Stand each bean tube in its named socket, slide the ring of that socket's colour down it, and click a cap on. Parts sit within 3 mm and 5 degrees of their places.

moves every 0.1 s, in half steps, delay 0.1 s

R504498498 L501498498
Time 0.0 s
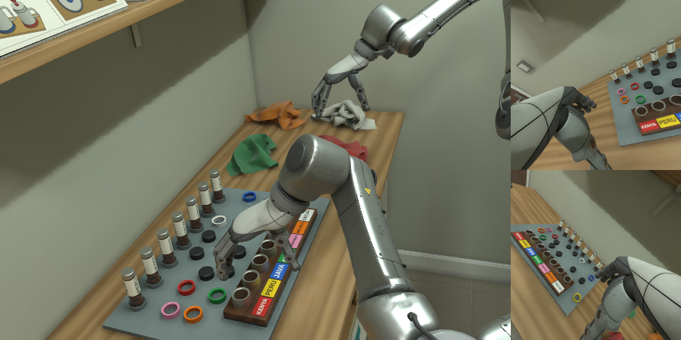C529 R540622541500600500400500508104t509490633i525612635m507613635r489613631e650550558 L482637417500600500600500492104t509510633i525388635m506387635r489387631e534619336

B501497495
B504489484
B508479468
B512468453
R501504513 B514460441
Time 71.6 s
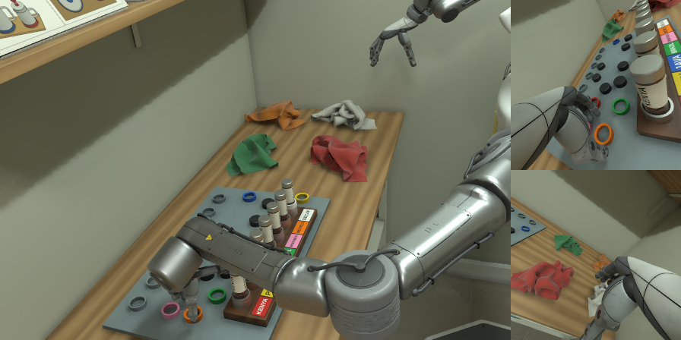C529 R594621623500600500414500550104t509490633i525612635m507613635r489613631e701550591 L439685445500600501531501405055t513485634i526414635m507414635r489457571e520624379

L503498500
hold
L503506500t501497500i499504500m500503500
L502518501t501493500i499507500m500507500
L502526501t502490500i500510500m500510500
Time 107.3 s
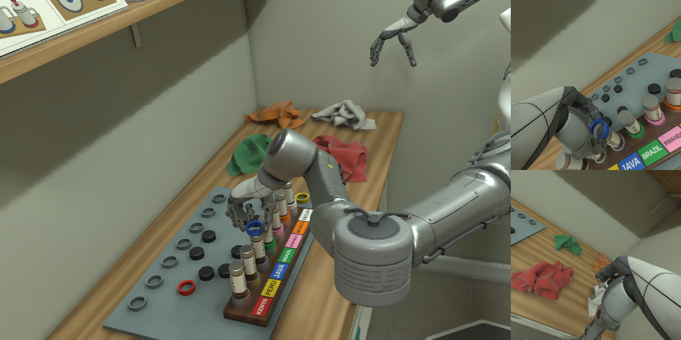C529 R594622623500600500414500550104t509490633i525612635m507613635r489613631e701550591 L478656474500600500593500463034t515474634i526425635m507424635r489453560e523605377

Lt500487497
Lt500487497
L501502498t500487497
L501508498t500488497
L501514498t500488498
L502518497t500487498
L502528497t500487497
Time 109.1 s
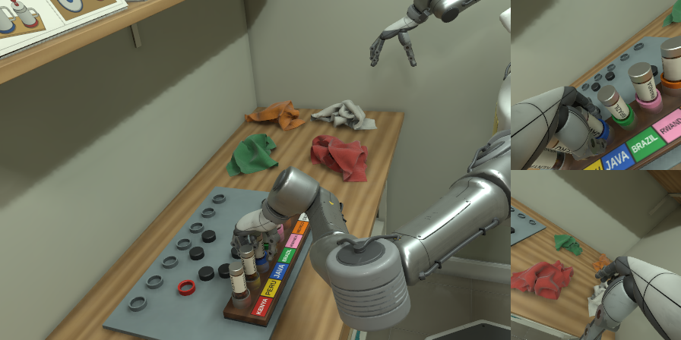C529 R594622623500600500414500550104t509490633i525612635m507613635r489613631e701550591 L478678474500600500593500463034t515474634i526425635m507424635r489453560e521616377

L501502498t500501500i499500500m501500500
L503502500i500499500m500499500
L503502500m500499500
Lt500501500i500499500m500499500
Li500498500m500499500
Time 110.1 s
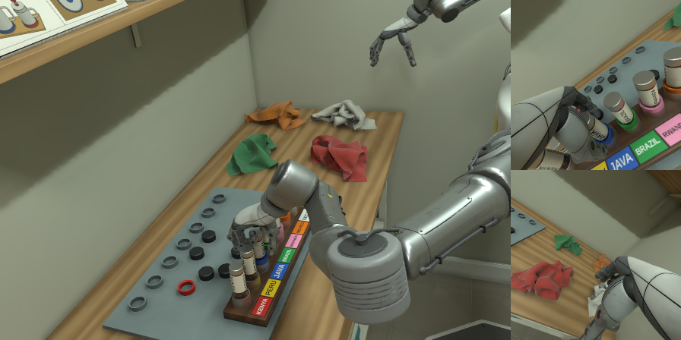C529 R594621623500600500414500550104t509490633i525612635m507613635r489613631e701550591 L477671474500600500593500463052t513483634i525415636m507415635r489455565e522612377

L532432578
L539456593r500500503
L545478602
L545494604e444526608
L545506604e452522614
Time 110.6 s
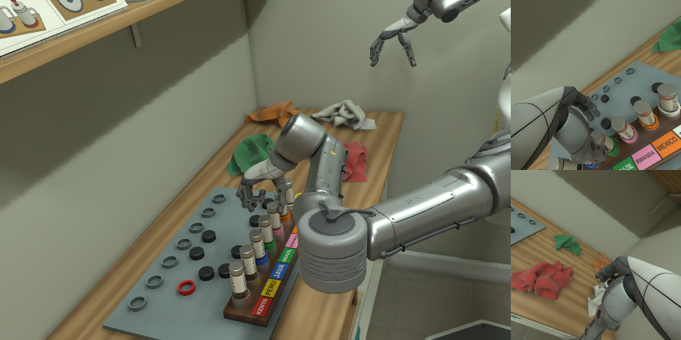C529 R594622623500600500414500550104t509490633i525612635m507613635r489613631e700550591 L486656495500600500593500463055t513485634i525414636m507414635r489457571e510613395

L545512604
L545516602
L543522601
L540530601
L537540596
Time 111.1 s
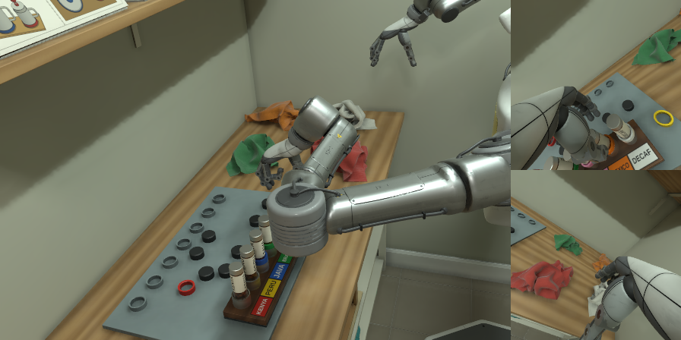C529 R594622623500600500414500550104t509490633i525612635m507613635r489613631e701551590 L497660522500600500593500463055t513485634i525414636m507414635r489457571e501620426

L536552590e503536598
L536564580e509542586
L534576569e514552572
L530576551e516552553
L522560531e513540534
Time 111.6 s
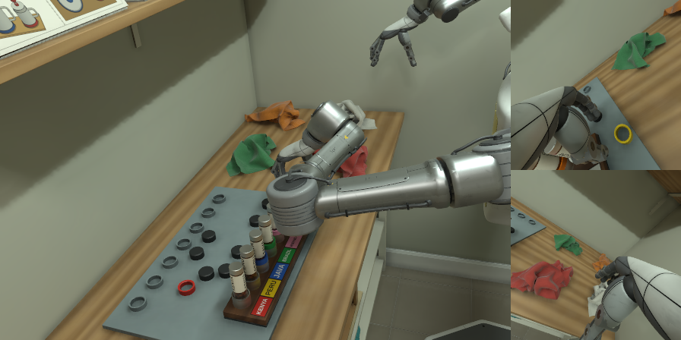C529 R594622623500600500414500550104t509490633i525612635m507613635r489613631e701550590 L507675546500600499593500463055t513485634i525414636m507414635r489457571e502631452

L512538514e508526516
L505516504
hold
hold
hold
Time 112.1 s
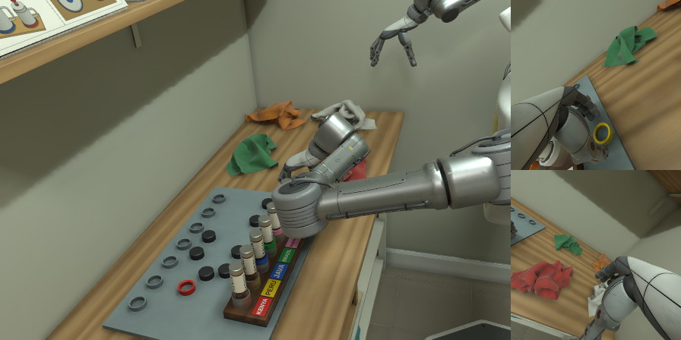C529 R594622623500600499414500550104t509490633i525612635m507613635r489613631e701550590 L510685551500600500593500463055t513485634i525414636m507414635r489457571e504637457

hold
hold
L501498496
L499498494
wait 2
L501498498
L501500498t500498500i500502500m499502500
L501512498t501495500i500505500m499506500
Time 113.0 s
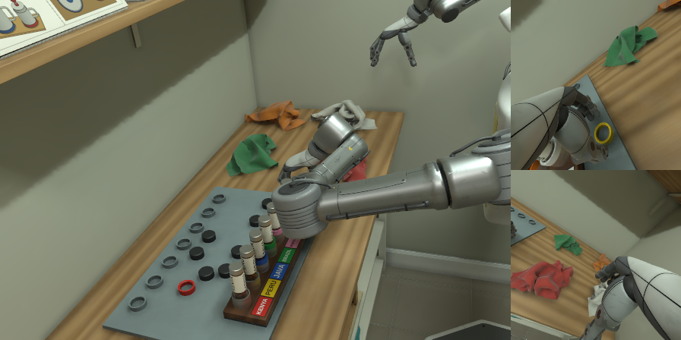C529 R594622623500600499414500550104t509490633i525612635m507613635r489613631e701550590 L510685551500600500593500463055t513485634i525414636m507414635r489457571e504637456

L500526497t501492500i500509500m500509500
L500526497t502490500i500510500m500510500
L500518497t501496500i500506500m500505500
L501508498t500497500i500504500m500504500
L501502498t500489498i499506499m500506498r500500499
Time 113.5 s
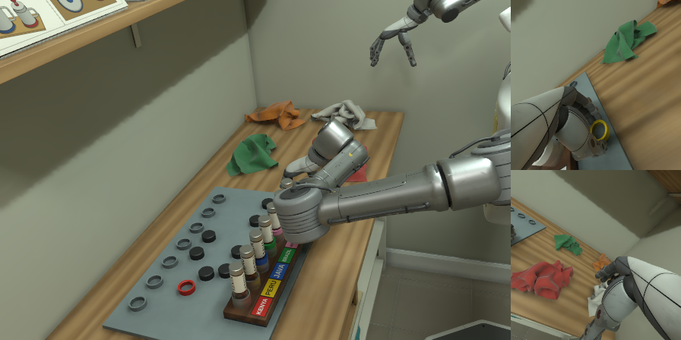C529 R594622623500600499414500550104t509490633i525612635m507613635r489613631e701550590 L510689551500600500593500463036t514476634i526425636m507423636r489457571e505640456

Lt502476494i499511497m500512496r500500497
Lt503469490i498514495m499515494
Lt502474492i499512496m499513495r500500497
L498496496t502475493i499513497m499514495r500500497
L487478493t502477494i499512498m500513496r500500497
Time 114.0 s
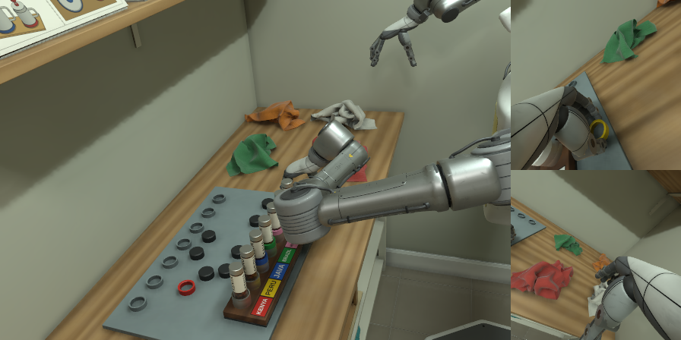C529 R594622623500600499414500550104t509490633i525612635m507613635r489613631e701550590 L510690551500600500593500463032t515474634i526426635m506425635r489457568e505640456

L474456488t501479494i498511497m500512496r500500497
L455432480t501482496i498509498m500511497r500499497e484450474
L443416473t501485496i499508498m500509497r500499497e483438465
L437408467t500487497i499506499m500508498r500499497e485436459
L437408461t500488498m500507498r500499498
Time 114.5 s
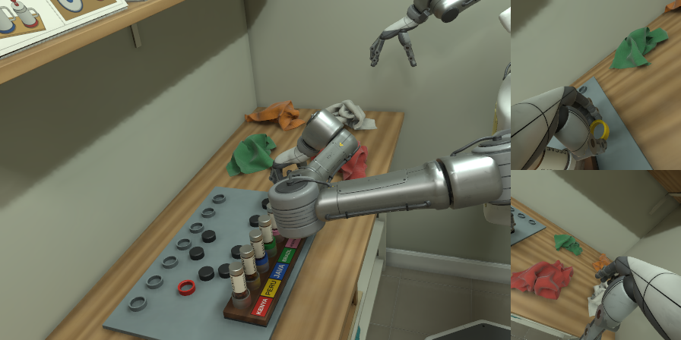C529 R594622623500600499414500550104t509490633i525612635m507613635r489613631e701550590 L501677547500600500593500463033t514475634i525427635m507425635r489456563e502631451

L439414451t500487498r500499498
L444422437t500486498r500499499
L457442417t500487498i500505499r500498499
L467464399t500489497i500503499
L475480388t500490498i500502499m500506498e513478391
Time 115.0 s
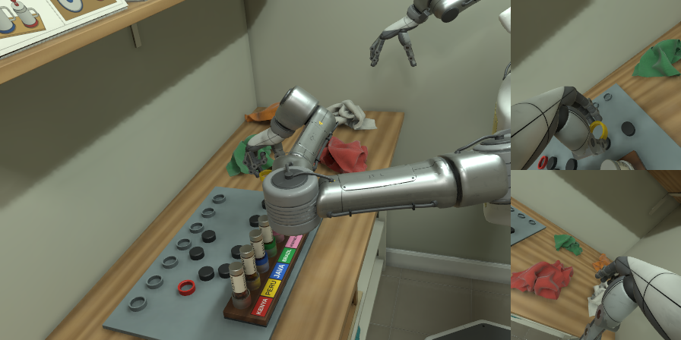C529 R594622623500600499414500550104t509490633i525612635m507613635r489613631e701550590 L485656530500600500593500462033t514475634i526428635m507425636r489453560e500617428

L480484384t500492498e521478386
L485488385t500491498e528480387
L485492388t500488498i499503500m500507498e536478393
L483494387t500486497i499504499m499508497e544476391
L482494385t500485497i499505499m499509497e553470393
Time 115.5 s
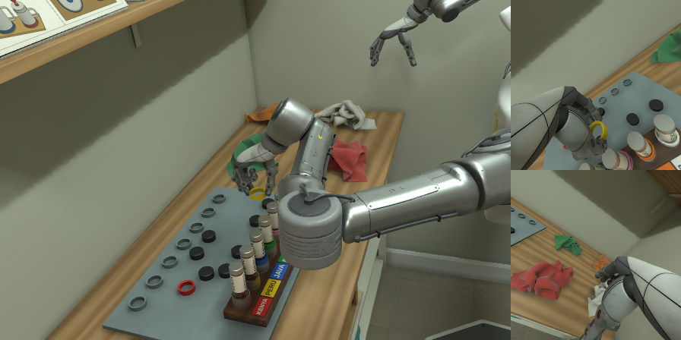C529 R594621623500600500414500550104t509490633i525612635m507613635r489613631e701550591 L480653503499600500593501463033t514475634i526428635m507425636r489453560e506612404

L482496385t500487497
L482498385t500487497i500504499m500508498
L481504387t500487497
L481508393t500487497
L487516416t500488497
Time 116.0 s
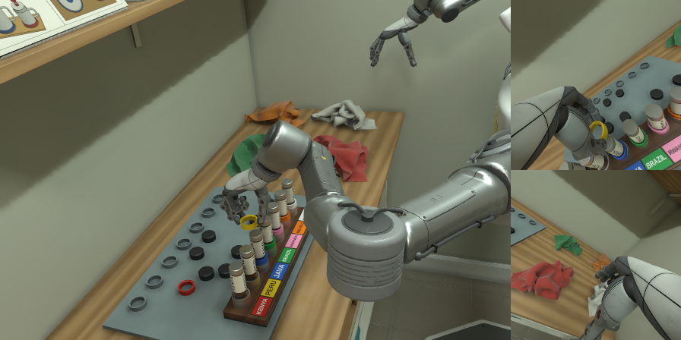C529 R594621623500600499414500550104t509490633i525612635m507613635r489613631e701550591 L474653473500600500593500462033t514475634i526428635m507424636r489453560e523603377

L491518444t500488497i499503499
L494512474t500489497
L499504492t500487497i499504499
L503500500t500486497i500505499m500509497
Lt500483497i500506499m500510497
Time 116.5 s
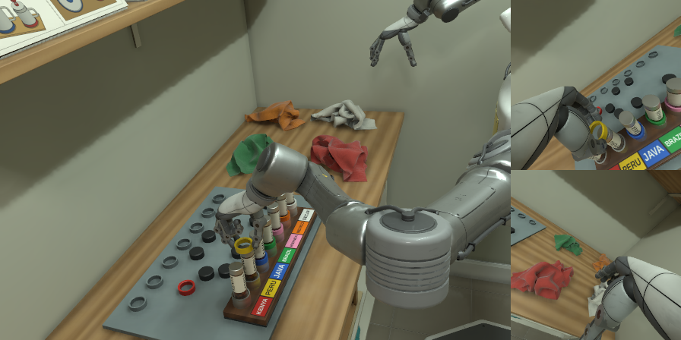C529 R594622623500600500414500550104t509490633i525612635m507613635r489613631e700550591 L472656460500600500593500463033t514475634i525428635m507425636r489453560e532599368

Lt500483497
Lt500483497
Lt500486497i499505499m499509497
L503498502t499488497i499503499m500508497
Lt499490498m500507498
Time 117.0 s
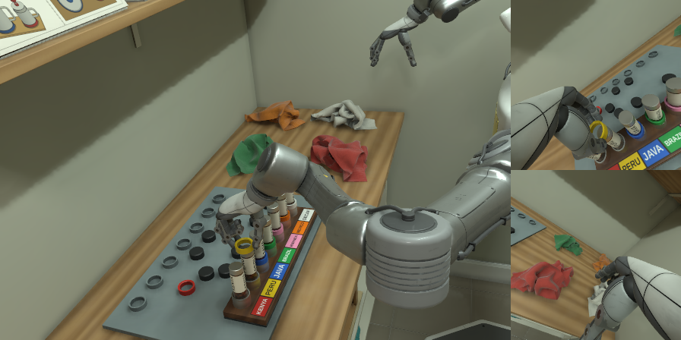C529 R594621623500600500414500550104t509490633i525612635m507613635r489613631e700550591 L472656460500600500593500463032t514475634i526428635m507424636r489453560e532599368

Lt499492498i500502499m500506498
Lt499491498i500502500m500507498
Lt499490498
L503500502t499487497i499503499m499508497
L505500506t499487497
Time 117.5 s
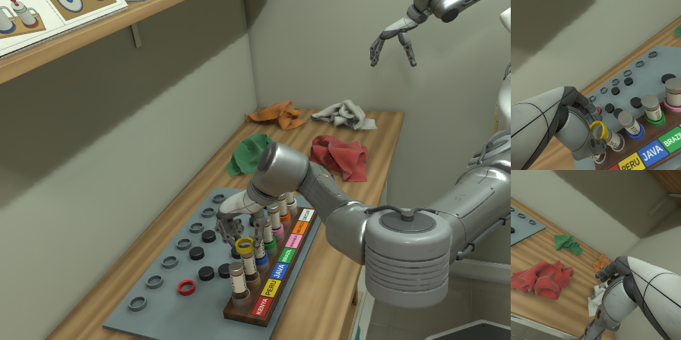C529 R594622623500600500414500550104t509490633i525612635m507613635r489613631e700550591 L472656461500600500593500463033t514475634i526428635m507424636r489453560e532599369

L505500506t499488497i499503499
L503502502t499487497
L503508500t500485496i500505499m500510497
L503516500t500483496i500506499
L501528498t500483496m500511497
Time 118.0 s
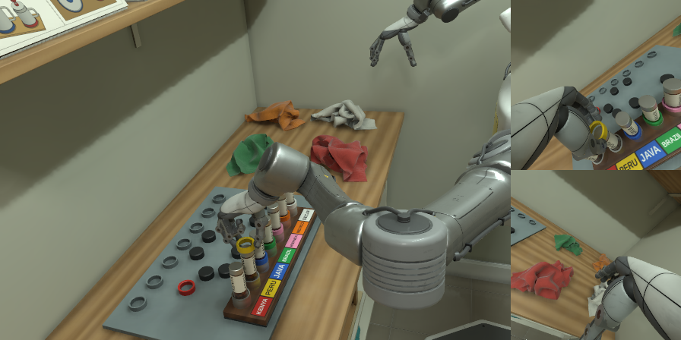C529 R594622623500600500414500550104t509490633i525612635m507613635r489613631e700550591 L473658462500600500593500463032t514475634i526428635m506424635r489453560e531600369

L501544498t500483496
L501556498t499484497i499505499
L503564500t499485497m500510497
L503560500t499486497i499504499
L503546500t499488497i499503499m500508497
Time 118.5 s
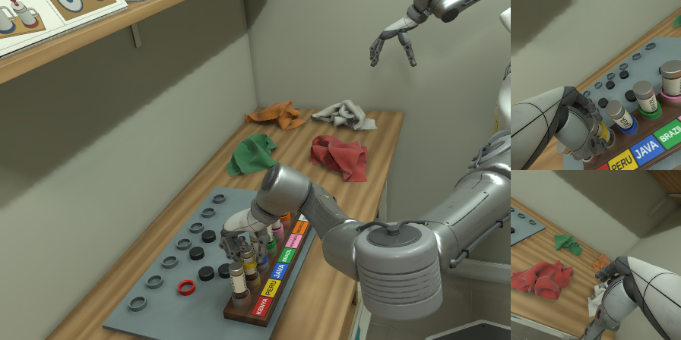C529 R594622623500600500414500550104t509490633i525612635m507613635r489613631e700550591 L472670461500600500593500463032t514475634i526428635m507425636r489453560e529606369

L503526500t499489497
L503510500t499490498i499502500m500507498
Lt499488498i500503500m500508498
Lt499485497i500504499m500509497
Lt499486497
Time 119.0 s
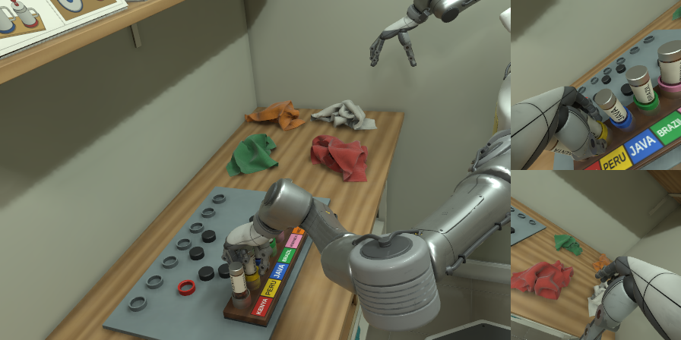C529 R594622623500600500414500550104t509490633i525612635m507613635r489613631e701550591 L473677462500600500593500463033t514475634i526428636m507424636r489453560e528609370

L501500498t499493499i499502500m500505499
L500502500t500501500i499500500m499500500
Li500499500m500499500
L503500500i500499500m500499500
Lt500500499i500498500m500499500
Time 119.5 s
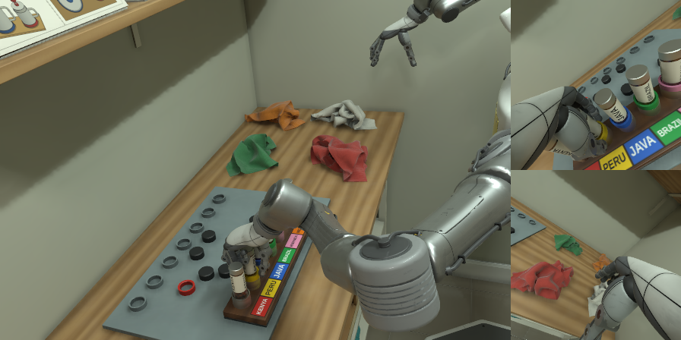C529 R594621623500600500414500550104t509490633i525612635m507613635r489613631e700550591 L472678462500600500593500463035t514477634i525427635m507424636r489453560e528610370

Lt500501500i500498500m500499500
L501486498t499505500i500495500m500495500
L501464496t499508500i500490500m500492499r500502505e504472501
L497440488t499508500i500489500m500492499e513460492
L490422476t499504500r500501506e523452485
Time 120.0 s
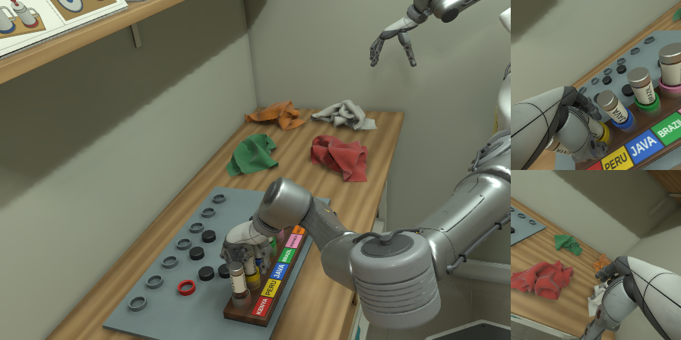C529 R594622623500600500414500550104t509490633i525612635m507613635r489613631e701550591 L472673461500600500593500463049t513483634i525419636m507416635r489454563e530605369

L481420469m500498500r500501506
L469430475r500501505
L454450492r500501504
L443474511r500501502
L432502525
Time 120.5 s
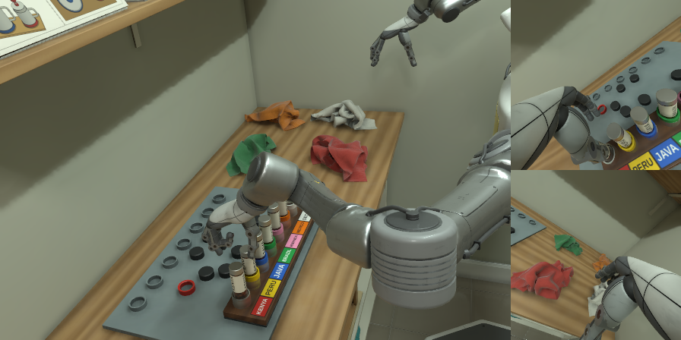C529 R594621623500600500414500550104t509490633i525612635m507613635r489613631e700550591 L465657456500600500593500463056t513485634i526414636m507413635r489456570e532598368

L425534532
L423560531
L427574526
L432582522
L436584520e461558551
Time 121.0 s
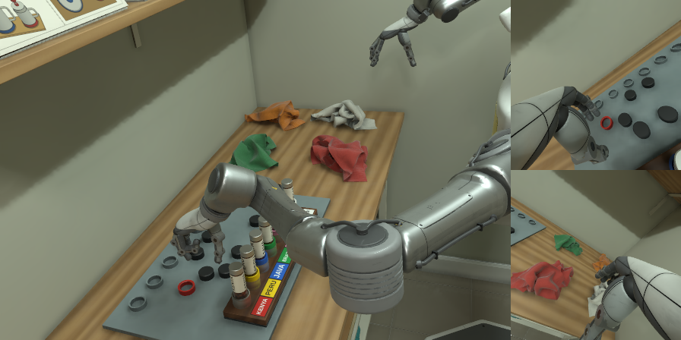C529 R593622623500600500414500550104t509490633i525612635m507613635r489613631e700550591 L446667463501600500593499462056t513485634i526413636m507413635r489457571e520611380

L447574518e470546545
L462556512e481540533
L478534506e490530520
Re496500505 Le495514511
hold
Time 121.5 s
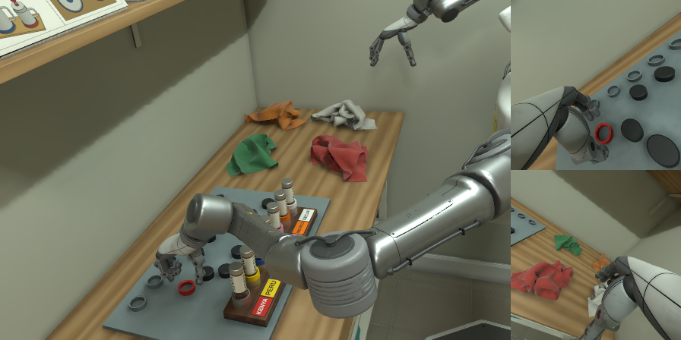C529 R593621623500600500414500550104t509490633i525612635m507613635r489613631e701549591 L433684467501600500593499463056t513485634i526413636m507413635r489457571e513622389

L503498500
hold
L502508501t501496500i500504500m500503500
L500520500t501493500i500507500m500507500
L500526500t502490500i500510500m500510500
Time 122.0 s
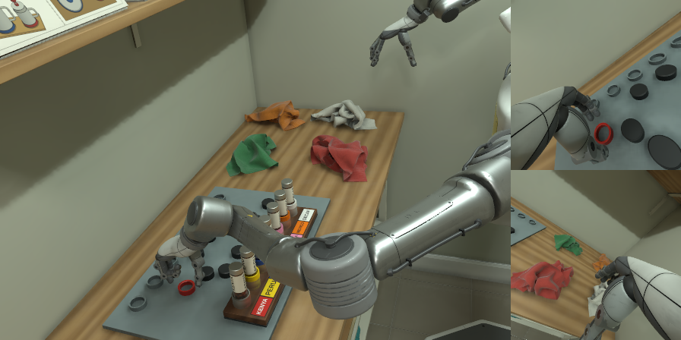C529 R594621623500600500414500550104t509490633i525612635m507613635r489613631e701550591 L433685467500600500593500463054t513485634i526414636m507414635r489457571e513623389

L500522500t502490500i500505500m500510500
L501512498t500497500i500506500m500505500
Lt500501500i500501500m499500500
Lt500488497i499507498m500506498r500500498
Lt502474493i499512497m500511496r500500497
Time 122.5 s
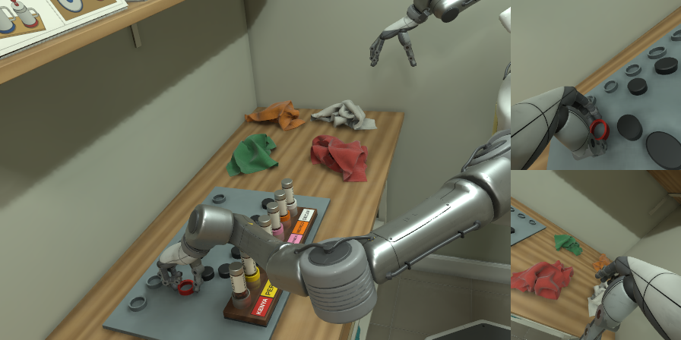C529 R594622623500600500414500550104t509490633i525612635m507613635r489613631e701550591 L432690467500600500593500463037t514477634i526424636m507423635r489457571e513625390

Lt503468490i498515496m500515495r500500497
Lt502473492i499513497m499512496r500500497
L508488496t502476493r500500497
L519468491t502477493r500500497
L532442483t501479494r500500497
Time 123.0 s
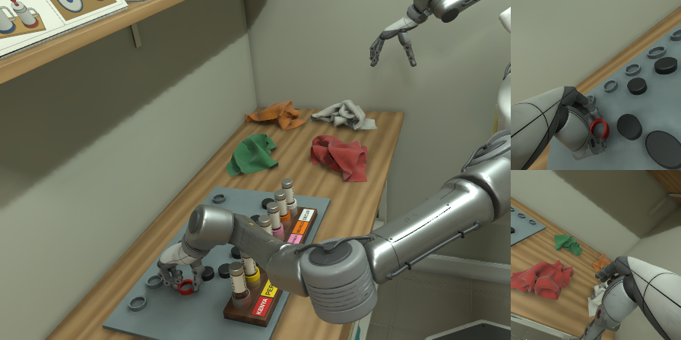C529 R594622623500600500414500550104t509490633i525612635m507613635r489613631e701550591 L433689467500600500593500463033t515473634i526425635m506425635r489457567e513625389

L545418476t501480495i498512498m500510497r500499497
L555406468t501481495i498511498r500499497
L559402466t501482496i498510498m500509498
L562406466t501483496m500508498r500499498
L566410464t501484497i499509498
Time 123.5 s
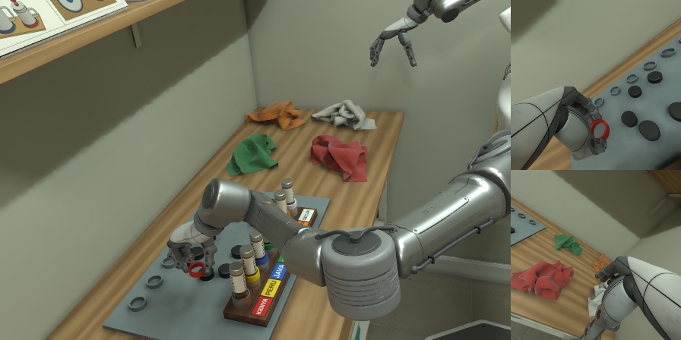C529 R594621623500600500414500550104t509490633i525612635m507613635r489613631e701550591 L446667460499600500593501463033t514474634i525425636m506425635r489455562e523609376

L573428457t500485497i499508498m500507498r500499499
L581452453t500486497m500506498r500498499
L573480457t500487497i499507498
L555506466t500488497
L532516479t500488497
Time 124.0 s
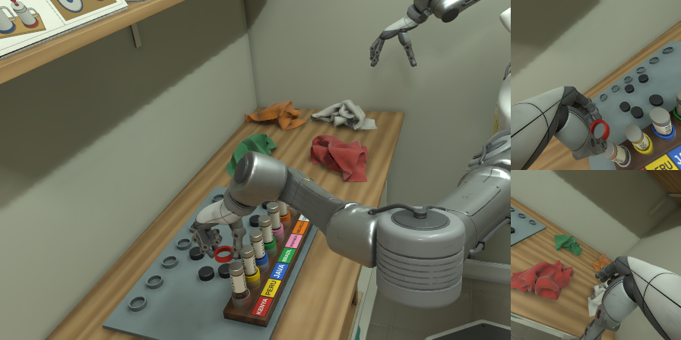C529 R594621623500600500414500550104t509490633i525612635m507613635r489613631e701550591 L463654450499600500593501463034t514475634i525425635m507425635r489453560e536596365

L514510491t500486497
L506502499t501483496i499508499m500507498
Lt501481495i499509498m500508497
Lt501480495i499510498m500509497
L501498498t501481496
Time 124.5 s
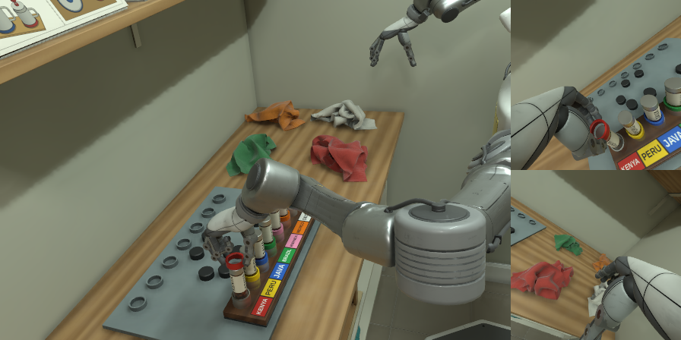C529 R594622623500600500414500550104t509490633i525612635m507613635r489613631e700550591 L467657447500600500593500463033t514475634i525425636m507425635r489453560e540593363

L501502498t500482496
L501510498t500483496i499509498m500508498
L503516500t500484496
L503528500t500484496i499508498m500507498
L503544500t500485497
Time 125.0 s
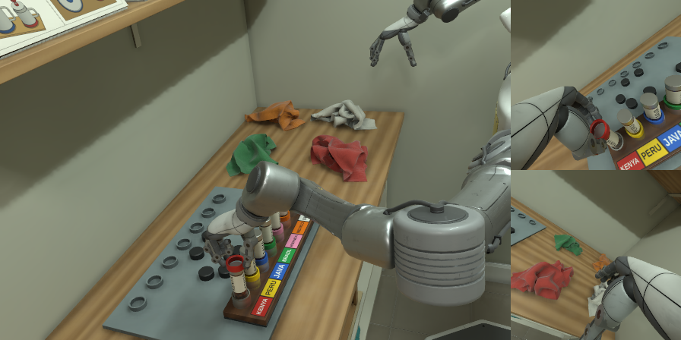C529 R594621623500600500414500550104t509490633i525612635m507613635r489613631e700550591 L467659447500600500593500463033t514475634i526425636m507425635r489453560e540594363

L501556498t500486497
L501566498t500486497i499507498
L502560501t500486497e485520507
L503546500t500486497m499506498e488516506
L502526501t500485497m499507498
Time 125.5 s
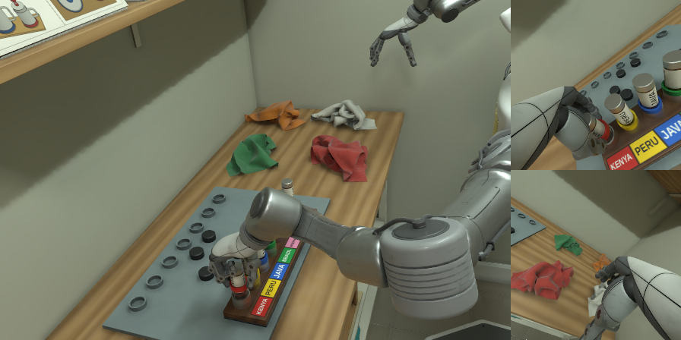C529 R594622623500600500414500550104t509490633i525612635m507613635r489613631e701550591 L467675447500600500593500463034t514475634i526425635m507425635r489453560e536600364

L503510500t500484497i499508499
Lt500484496
Lt500484496
Lt500486497i499508498
Lt500493499i500504499m500504499
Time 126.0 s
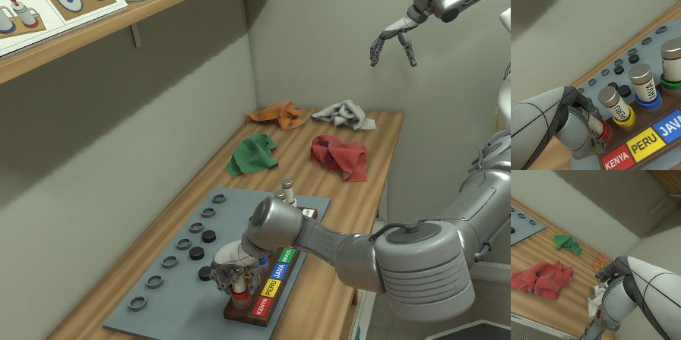C529 R594621623500600500414500550104t509490633i525612635m507613635r489613631e701550591 L467677447500600500593500463033t514474634i526425636m506425635r489453560e536601364

L501502498t500501500i500501500m500501500
Li500499500m500499500
hold
Lt500499500i500498500m500498500
Lt500501500
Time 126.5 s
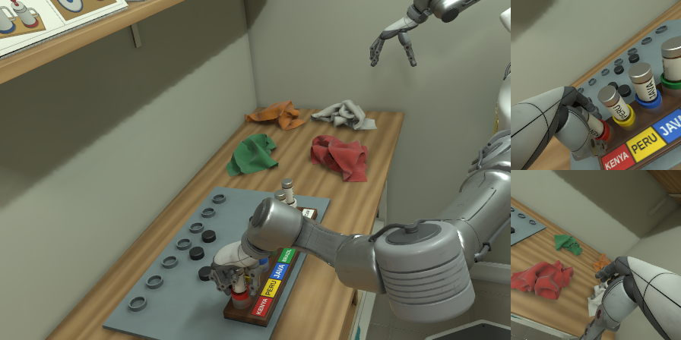C529 R594621623500600500414500550104t509490633i525612635m507613635r489613631e701550591 L467678447500600500593500463037t514477634i526423636m506423636r489453560e536601364

L503486500t499504500i500495500m500495500
L504464498t499508500i500492500m500492500r500502505
L505440504t499506500
L511426515r500501506
L512422531500498500500r500501506
L504426545500496500500r500501505
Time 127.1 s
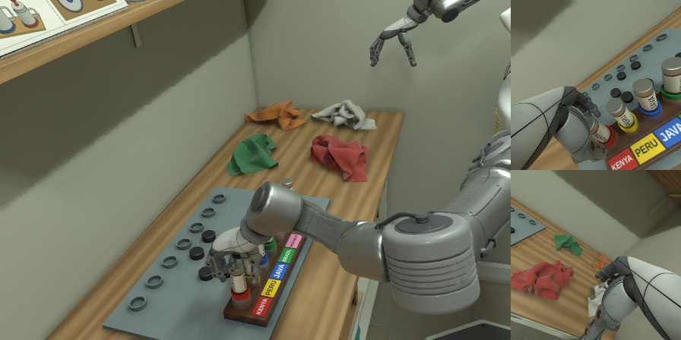C529 R594621623500600500414500550104t509490633i525612635m507613635r489613631e700550591 L468665449500600500593500463052t513484634i526415636m506415636r489455566e537596364

L493442561500496500500r500501504
L482462576500496500500r500501502
L472484586500494500500t500499500
L467508593500492500500
L464528595500492500500e424556588
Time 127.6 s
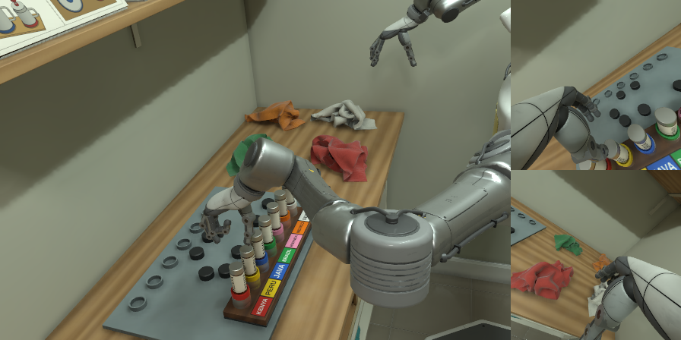C529 R594622623500600500414500550104t509490633i525612635m507613635r489613631e700550591 L465655465500600500594500467053t513484634i526415636m506415636r489456571e525603374

L464542595499492502500e431556591
L462548593500492503500e441558595
L461554591500492503500e448556596
Re496502505 L463558589500494503500e458556595
L462560586500494503500
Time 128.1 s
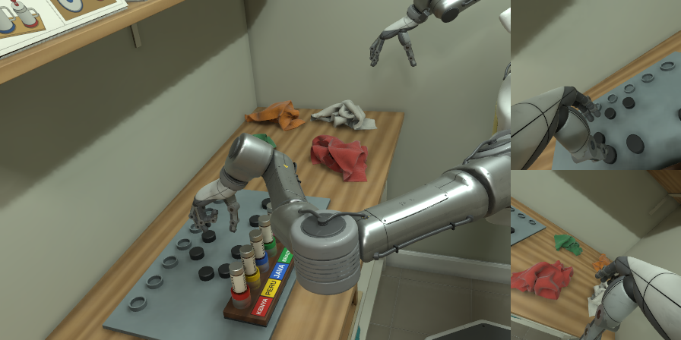C529 R594622623500600500414500550104t509490633i525612635m507613635r489613631e701551590 L454666490501600500597499474052t513483634i526415636m506415636r489457571e508617398

L463558582502494501500
L465560576502494501500
L470550565500496503500
L478538548
L487522528
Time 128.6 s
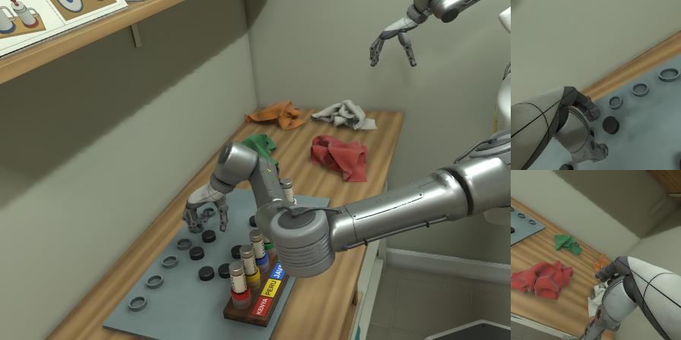C529 R594622623500600500414500550104t509490633i525612635m507613635r489613631e701550590 L444682513501600499598499479052t513483634i526415636m506415636r489457571e502631425

L495510511
L498502499
hold
hold
hold
